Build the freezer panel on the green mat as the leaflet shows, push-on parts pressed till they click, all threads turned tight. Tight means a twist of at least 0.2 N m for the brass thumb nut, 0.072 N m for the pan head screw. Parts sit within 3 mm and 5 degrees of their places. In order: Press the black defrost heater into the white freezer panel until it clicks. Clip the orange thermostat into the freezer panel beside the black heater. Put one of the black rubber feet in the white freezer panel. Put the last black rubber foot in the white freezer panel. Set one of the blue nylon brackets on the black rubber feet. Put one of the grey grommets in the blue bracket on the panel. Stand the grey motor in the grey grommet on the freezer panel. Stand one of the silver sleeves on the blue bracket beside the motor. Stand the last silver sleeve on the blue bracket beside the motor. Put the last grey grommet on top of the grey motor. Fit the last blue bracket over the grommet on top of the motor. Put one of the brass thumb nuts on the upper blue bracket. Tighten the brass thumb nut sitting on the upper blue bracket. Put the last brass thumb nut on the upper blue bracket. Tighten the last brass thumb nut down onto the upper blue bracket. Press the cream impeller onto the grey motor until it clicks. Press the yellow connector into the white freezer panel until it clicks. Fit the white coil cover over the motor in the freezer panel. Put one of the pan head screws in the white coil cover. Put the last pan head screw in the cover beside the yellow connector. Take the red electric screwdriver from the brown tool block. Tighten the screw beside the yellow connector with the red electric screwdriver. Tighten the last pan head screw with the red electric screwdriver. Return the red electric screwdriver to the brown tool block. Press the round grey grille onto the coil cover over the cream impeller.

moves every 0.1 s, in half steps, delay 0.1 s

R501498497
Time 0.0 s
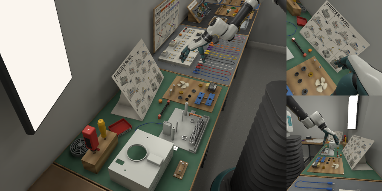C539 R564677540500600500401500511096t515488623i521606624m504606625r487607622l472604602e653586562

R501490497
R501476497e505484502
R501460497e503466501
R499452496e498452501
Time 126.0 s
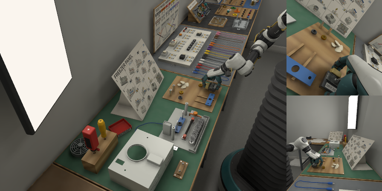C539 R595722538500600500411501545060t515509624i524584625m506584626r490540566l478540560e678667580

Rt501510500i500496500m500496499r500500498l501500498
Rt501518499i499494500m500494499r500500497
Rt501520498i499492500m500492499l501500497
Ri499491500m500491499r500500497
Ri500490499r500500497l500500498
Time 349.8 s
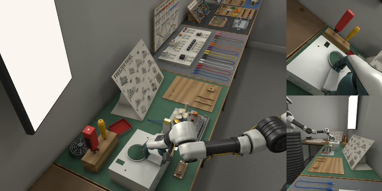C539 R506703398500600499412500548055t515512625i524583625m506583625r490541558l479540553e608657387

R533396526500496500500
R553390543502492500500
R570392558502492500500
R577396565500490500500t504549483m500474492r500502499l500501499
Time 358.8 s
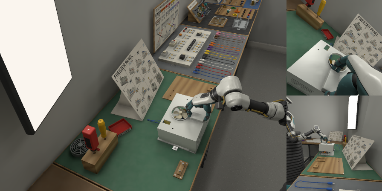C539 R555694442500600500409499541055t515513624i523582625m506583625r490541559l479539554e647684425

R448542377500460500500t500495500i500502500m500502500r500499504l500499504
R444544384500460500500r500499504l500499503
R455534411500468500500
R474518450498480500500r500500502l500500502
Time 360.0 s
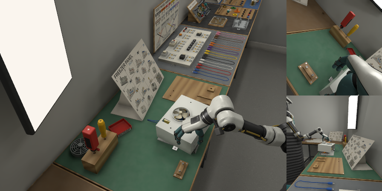C539 R543696417500600500401500513072t515504624i524590625m506590625r490540566l479539560e637683405

R536462581509544496500
R540470592511548496500
R544468595511550494500
R543472586509546494500
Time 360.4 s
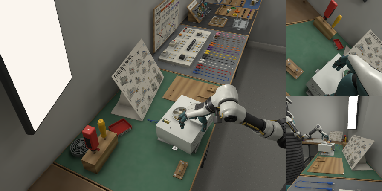C539 R549689432503600506409500540072t515503624i524590625m506591625r490540566l479539560e638682414

R536490562507536495500
R526506540506524497500
R515508515
hold
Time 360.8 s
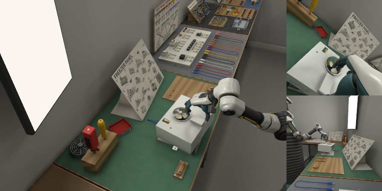C539 R555688444507599509419500559072t515503624i524590625m506591625r490540566l479539560e639682419

R502498498
hold
hold
R502508500
R502522500498500500500
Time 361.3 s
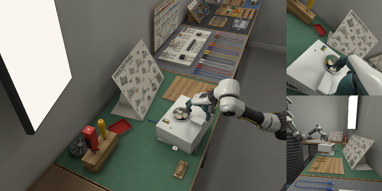C539 R556689444507599509420500560072t515503624i524590625m506591625r490540566l479539560e640682419

R504532501
R504530501498500500500
R504524501
R502518500
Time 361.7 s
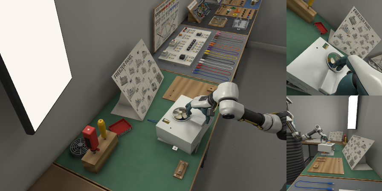C539 R556695445507599508420501560072t515503624i524590625m506591625r490540566l479539560e643684420

R502512500
hold
hold
Rt500503500i500496500m500496500
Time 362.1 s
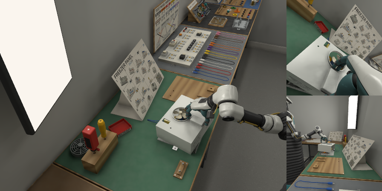C539 R556697445507599508420501560072t515503624i524590625m506590625r490540566l479539560e644684420

Rt500505500i500494500m500495500
hold
Rt500504500i500494500m500495500
Rt500504500i500494500m500495500
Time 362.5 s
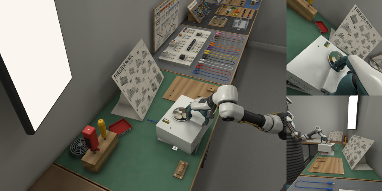C539 R556697445507599508420501560063t515508624i524585625m506585625r490540566l479539560e644684420

Rt500504500i500495500m500495500
Ri500498500m500499500
Rt501523497i499489499m500490498r500500498l500500498
Rt503541490i498480497m500482495r500500497l500500497
Rt504549484i498474495m499476493l501500497
R502496498t504547485r500500497l501501497
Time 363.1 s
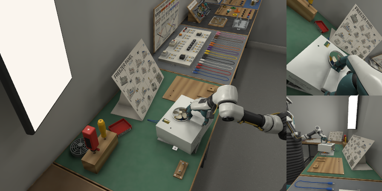C539 R556697445507599508420501560056t515512624i523582625m506582625r490540564l479539557e644684420

Rt505549483i498472494m499474492r500500497
Rl500500498
Rr500500497l500500498
hold
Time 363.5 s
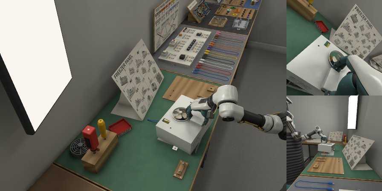C539 R556697445507599508420501560055t515512624i523582625m506582625r491540560l479540554e644684420

R502496498r500501497l500501498
R502496500
R505492503498498502500
R505490505496496503500r499501499l500501499
R505488507497496505500
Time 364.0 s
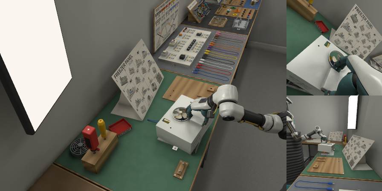C539 R557697446507600507419501559055t515512624i523582625m506582625r490541557l479541552e645684422

R505488507497496505500
R508488509497496505500r500501499l500501499
R506486509496496503500
R506486509497496505500
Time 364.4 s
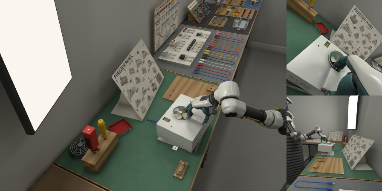C539 R557696448504600504417501556055t515512624i523582625m506582625r490542556l478542551e647683428

R506488509497494505500
R506490509497494505500
R506488509497494505500
R506490509497496505500
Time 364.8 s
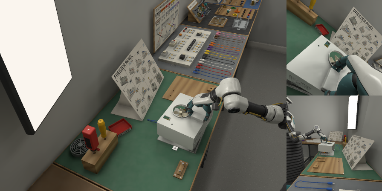C539 R558694450502600502415500553055t515512624i523582625m506582625r490542556l478542551e650682434

R508490509496496503500
R506490509496494503500
R504492509498492502500
R504494509498492502500
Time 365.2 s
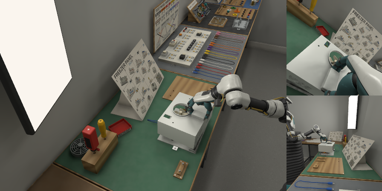C539 R559694452500600499413500550055t515512624i523582625m506582625r490542556l478542551e653679441

R504494509500492502500
R502494510500492502500
R501494508500492502500
hold
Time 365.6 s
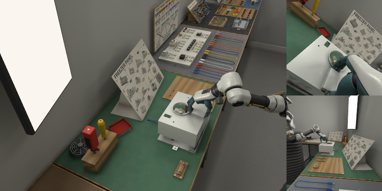C539 R559694454500600499411500545055t515512624i523582625m506582625r490542556l478542551e655677446

R502494500
hold
hold
R500496498
R500502498t504549483m500474493r500501499
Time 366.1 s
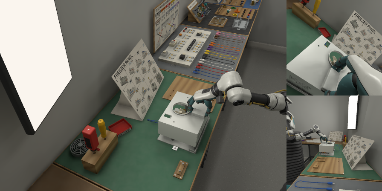C539 R559694454499600499411500545055t515512624i523582625m506582625r490542556l478542551e656676447

R500506498
R502508498
R502506498
R502506498
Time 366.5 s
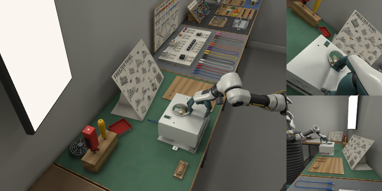C539 R559696455499600499411500545055t515512624i524582625m507582625r490543555l478542551e656677446

R502508498
R502508500
R502508500
R500506498502498500500
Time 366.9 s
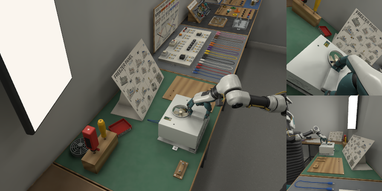C539 R559698455499600499411500545055t515512624i524582625m507582625r490543555l478542551e657678446

R500506498
R500506498500500500500
R502508498
R502508498
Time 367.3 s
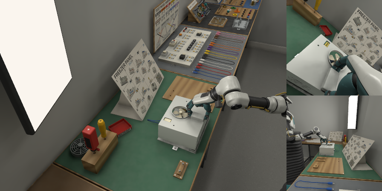C539 R559700455500600499410500544055t515512624i524582625m507582625r490543555l478542551e657678445

R502508498
R502506498
R501506496
R501504496
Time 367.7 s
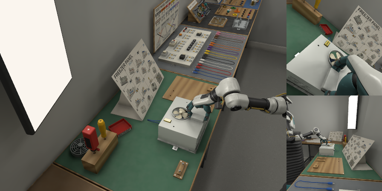C539 R559702455500600499410500544055t515512624i524582625m507582625r490543555l478542551e658679444

hold
hold
hold
R500496498
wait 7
Rt504540489i498477496m499478494
Rt501516498i499491499m499491498
Rt500499500i500501500m500501500
Rt500497500i500503500m500503500
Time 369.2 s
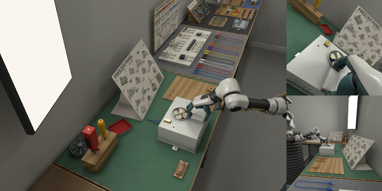C539 R559702455500600499410500544058t515510624i523583625m506583625r490543555l478542551e658679444

Rt500496499i500505500m501505500
Rt500488499i500513500m500513500r500499502l500500502
Rt500490499i500509500m500509500r500498506l501498505
Rt500496500i500506500m499502500r500498504l501497505
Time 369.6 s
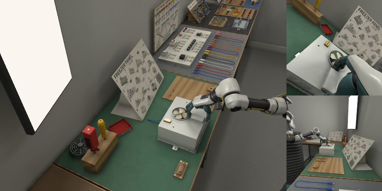C539 R559702455500600499410500544075t515500624i523589626m507591625r490542558l478542553e658679444

Rt500502500i500505499r500499507l500499504
Rt500504501i500505499l500500503
Ri500506499r500500504
Rr500500502l500500502
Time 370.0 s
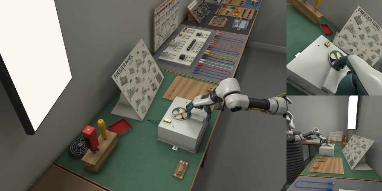C539 R559702455499600499410500544072t515503624i523589625m506591625r490541565l478540558e658679444

Ri501508499
Rr500500501
R500492500i501508499l501499501
R500480498i500509499
R498466498i500505500
R499458496i500495501
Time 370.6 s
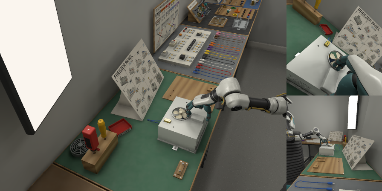C539 R559700455500600499410500544076t515503625i524597624m506591625r490541566l479539559e657678445

R502462498i500493501
R502476498
hold
Ri500499500
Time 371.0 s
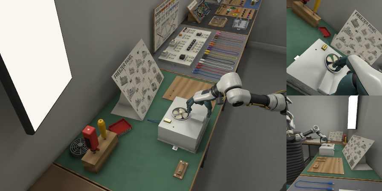C539 R559695455500600499410500544073t515503625i524591626m506591625r490540566l479539559e656677447

hold
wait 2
R485498472500496500500t500510500i500490500m500489500
R468498447500490500500t500511500i500488500m500488500
R451502414500484500500t500510500i500489500m500488500
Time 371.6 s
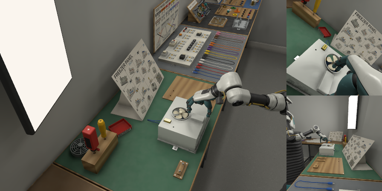C539 R558695453499600499410500543063t515508625i524585626m506585625r490540566l479539559e652679441

R447508400502478500500t500510500i500488500m500488500
R449516390502472500500t500509500i500488500m500488500
R453522389502466500500t500509500i500487500m500488500
R457530390500464500500t500510500i500494500m500495500
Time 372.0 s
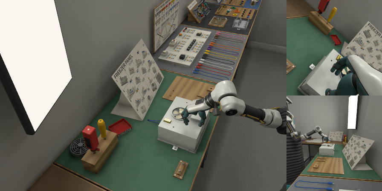C539 R548697434500600499404500529036t515520625i524570626m506570626r490540566l479539559e642684418

R460538394500464500500t501504499i499497499m500497499
R462544395500464500500t502519495i498489497m500490496r500500498l500500498
R465548399500464502500t501505499i500497499m500498499r499500500l500500501
R475552423500472502500t501517495i499492498m500493498r500500498l500500499
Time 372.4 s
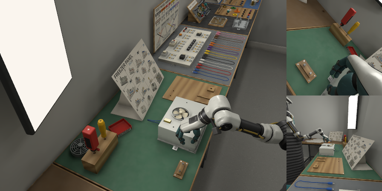C539 R540705414501600500400501505013t516533623i523560624m506561623r490540565l479539559e637683402

R487552452500484502500t499494502i501505501m500504502r500500501l500500501
R496536478t500503499i500499500m500498500r500500499l500500499
R501516494500498500500t499490503i501506502m500505502r500500501l500500501
Rm500503501r500500501
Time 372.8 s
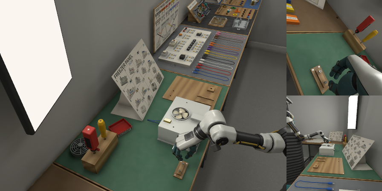C539 R537714405500600500400500495011t516535622i523561624m506561624r490540565l479539559e637683399

hold
Ri500501500
R502502498
R502518500500500502500
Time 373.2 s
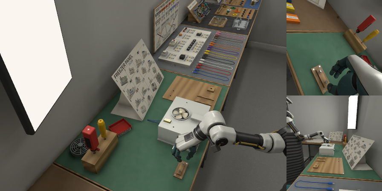C539 R537714405501600500400501494020t515529624i524564625m506564625r490540566l478539560e637683399

R502532500
R502538500
R502530500
R504524499
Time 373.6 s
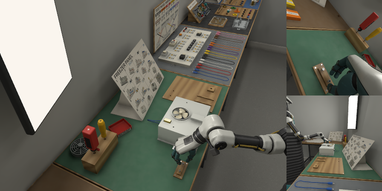C539 R537721406500600500400500494020t515529624i524564625m506564625r490540566l478539560e639684399

R504512499
hold
R502498498
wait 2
Rt500505500i500496500m500495500
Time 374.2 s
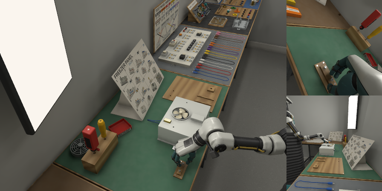C539 R537723406500600500400500494020t515529624i524564625m506564625r490540566l478539560e639684399

hold
Ri500495500m500495500
Rt500504500i500495500m500495500
Rt500504500i500495500m500495500
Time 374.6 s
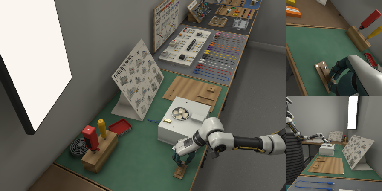C539 R537723406500600500400500494010t515534624i524559625m506559625r490540566l478539560e639684399

Ri500495500m500495500
Rt500504500i500495500m500495500
Rt500504500i500495500m500495500
Rt500501499i500499499m500499499
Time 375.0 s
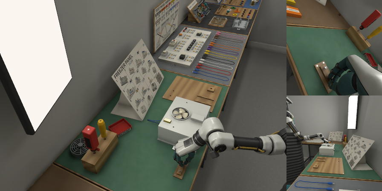C539 R537723406500600500400500494001t515537625i524554626m506553626r490540566l478539560e639684399

Rt500502499r500500498l500500499
Rl500500498
Rt500504500i499498500m500498500r500500497
Rt500504499l501500498
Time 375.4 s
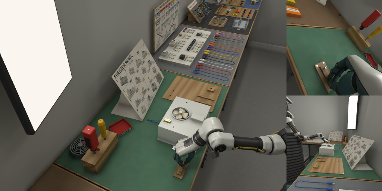C539 R537723406500600500400500494001t515538624i524554625m506554625r490540564l478539558e639684399

hold
hold
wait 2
R502498500
hold
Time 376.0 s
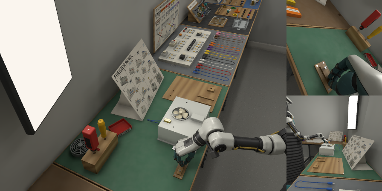C539 R537723406500600500400500494000t515538624i524554626m506553626r490540563l479539557e639684399

hold
R503462504500502500500
R504426511
R505396540500504502500
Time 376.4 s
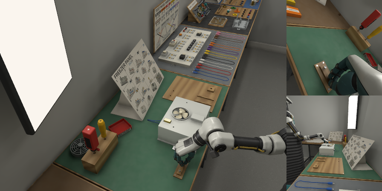C539 R537720406500600500400500495000t515540624i523553625m506552625r490540563l479539557e638684400

R511398569t500501500
R514410595500504500500
R510442573
hold
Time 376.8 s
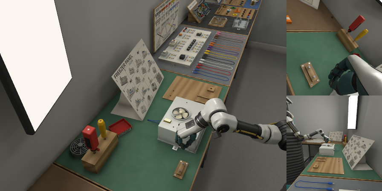C539 R539702420499600500400499497000t515541624i523552625m506552625r490540563l479539557e636682414

R502494502i500499500
hold
hold
hold
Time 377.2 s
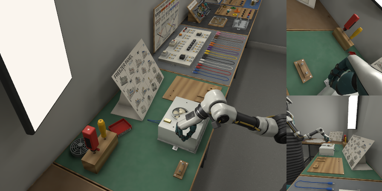C539 R539701422500600500400500497000t515541624i523552625m506552625r490540563l479539557e636682414

R502498500
R501500494
R499512472500498500500t500497500i500503500m500504500r500500501l500500501
R496524448t500492501i501509500m500509500r500500502l500500502
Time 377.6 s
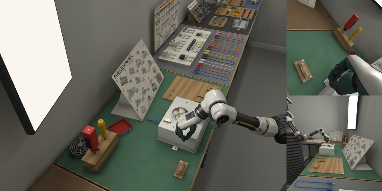C539 R539702422500600500400500497000t515540624i523552625m506552625r490540563l479539557e636682413

R493536422500496500500t500489501i500512500m500512500
R493540418500496500500r500500502l500500502
R494548436i500505500
R498544466
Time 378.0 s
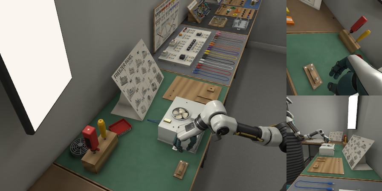C539 R537709408500600500400500495018t515530625i523563625m506563625r490540565l479539559e637683400

R502530489
hold
hold
hold
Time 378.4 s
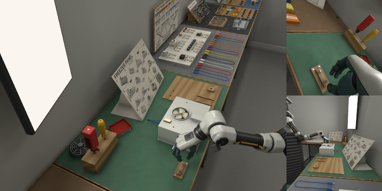C539 R537714406500600500400500495020t515529625i524564625m506564625r490540566l479539560e638683399

hold
hold
R501512496
R501528496
R501538496
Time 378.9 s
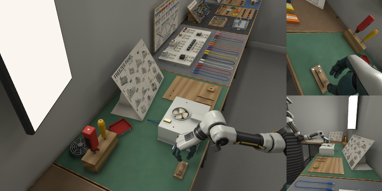C539 R537716406500600500400500495020t515529625i524564625m506564625r490540566l479539560e638684399

R502536498
R502528498
R502520498
R502508498
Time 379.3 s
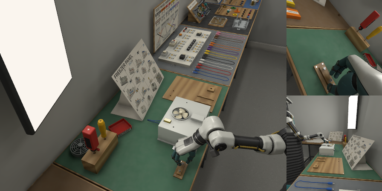C539 R537723406500600500400500495020t515529625i524564625m506564625r490540566l479539560e639684399

hold
hold
hold
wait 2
R502496500
